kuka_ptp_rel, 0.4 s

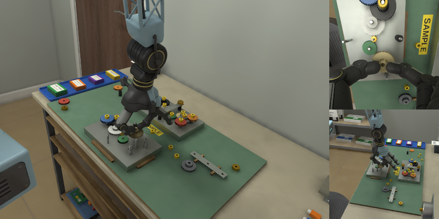R joints 10 38 6 128 11 13 -1, 562 -10 90, 4 11 -99, 96 -27 1, 10, tips 0 -20 158, 30 118 162, 0 13 159, -30 119 161. Torso joints 555. Camera 47 -420 596, 72 44 -54, 57 -82 10

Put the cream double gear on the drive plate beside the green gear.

PTP_REL {A1 0.09, A2 0.44, A3 0.07, A4 -0.06, A5 -0.01, A6 -0.38, A7 -0.08}
GRIP(0.0)
